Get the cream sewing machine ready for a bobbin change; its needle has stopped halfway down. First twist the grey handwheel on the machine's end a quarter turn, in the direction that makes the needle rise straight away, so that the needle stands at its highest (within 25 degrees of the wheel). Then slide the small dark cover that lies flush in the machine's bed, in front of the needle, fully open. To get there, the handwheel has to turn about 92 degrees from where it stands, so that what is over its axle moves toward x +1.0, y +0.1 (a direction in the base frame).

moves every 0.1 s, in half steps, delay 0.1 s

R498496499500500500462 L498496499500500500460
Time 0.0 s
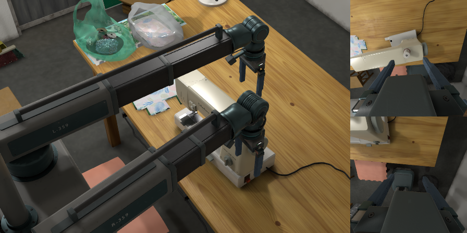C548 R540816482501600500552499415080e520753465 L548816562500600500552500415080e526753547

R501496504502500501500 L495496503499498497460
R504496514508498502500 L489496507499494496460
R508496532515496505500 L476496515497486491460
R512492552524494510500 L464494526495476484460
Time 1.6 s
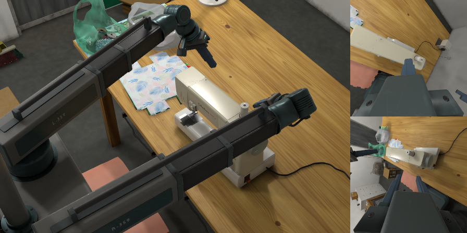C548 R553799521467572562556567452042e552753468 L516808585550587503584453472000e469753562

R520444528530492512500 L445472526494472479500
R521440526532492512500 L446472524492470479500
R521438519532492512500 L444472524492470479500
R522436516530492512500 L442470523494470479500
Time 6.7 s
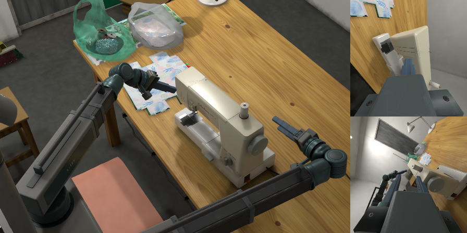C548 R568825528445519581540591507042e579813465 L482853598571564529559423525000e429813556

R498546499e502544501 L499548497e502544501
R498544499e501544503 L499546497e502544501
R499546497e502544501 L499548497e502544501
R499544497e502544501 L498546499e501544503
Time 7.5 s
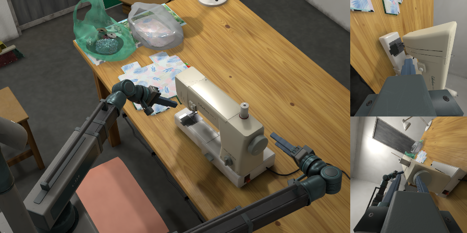C548 R568845528445519581540591506042e579833465 L482873598571564529559423525000e429833556

R499546497e502544501 L499548497e502544501
R498546499e499544502 L498548499e501544503
R498544499e502544501 L498546499e502544501
R499540497e502544501 L499542497e500544500
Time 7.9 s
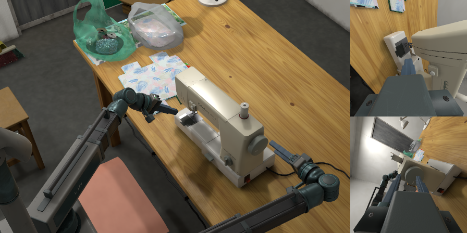C548 R568856528445519581540591507042e579845465 L482884598571564529559423525000e429845556

R499534497e503544499 L499534497e496544499
R499526497e502534501 L498526499e498534499
R499516497e502522501 L500518500e500522500
R499508497e502514501 L501510498e502514501
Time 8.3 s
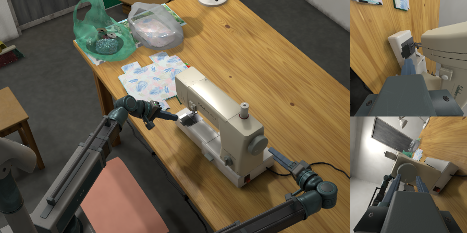C548 R568863528445517582540592508042e579853465 L482892598572563530558422524000e428853556

R498504499e502508501 L499504497e502508501
hold
hold
hold
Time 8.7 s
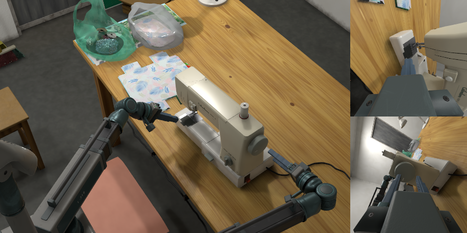C548 R567865528445517582540592508042e579853465 L482893598572563530558422524000e428853556

R492496506500498500500
R483496513500496500500
R474498523500494500500
R470498526500492500500
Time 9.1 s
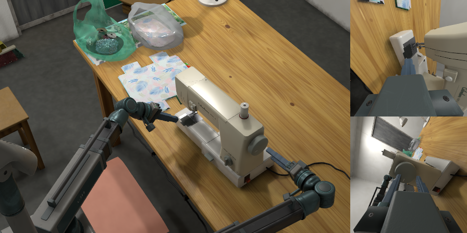C548 R565864530443517580539592508042e578853467 L482893598572563530558422524000e428853556

R476498522
R483498513501496498500
R486498510
R490498511497500501500
